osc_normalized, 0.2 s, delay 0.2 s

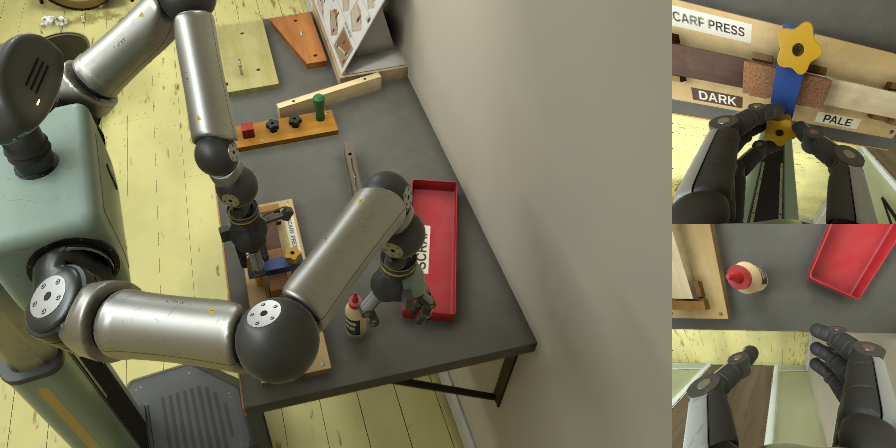R 561 -270 161, -1 1 -100, 100 -1 -1, 60, tips 0 -39 145, 23 38 147, 0 38 147, -23 38 147. L 350 -21 100, 0 1 -100, 2 -100 -1, 28, tips 0 19 143, 23 -9 143, 0 -27 147, -23 -7 143. Base. Camera 312 -831 1132, 17 63 -76, 95 -31 -5

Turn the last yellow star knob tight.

[0.000, 0.000, 0.000, 0.000, 0.000, 0.000, 0.04, 0.000, 0.000, 0.000, 0.000, 0.000, 0.000, 0.000, 0.000, 0.000, 0.000, 0.000, 0.000, 0.000, 0.000, 0.000, 0.000, 0.000, 0.000, 0.55, 0.000, 0.160, 0.071, 0.000, -0.026, 0.011, 0.000, -0.180, 0.060, 0.000, -0.030, 0.012, 0.000, 0.000, 0.000]
